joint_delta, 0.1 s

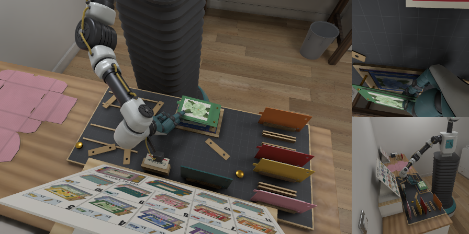R joints 10 49 64 100 -96 90, 373 -400 73, 24 97 -1, -19 4 -98, 1, tips 15 37 124, 23 52 126, 6 54 125, -10 43 56, -22 41 51. Torso joints 428. Base. Camera 621 -739 725, -34 41 -85, 80 60 -3

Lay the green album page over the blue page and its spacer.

R499500512485498520499t503510497i500498499m500497499r499500500l500500501 B500500500
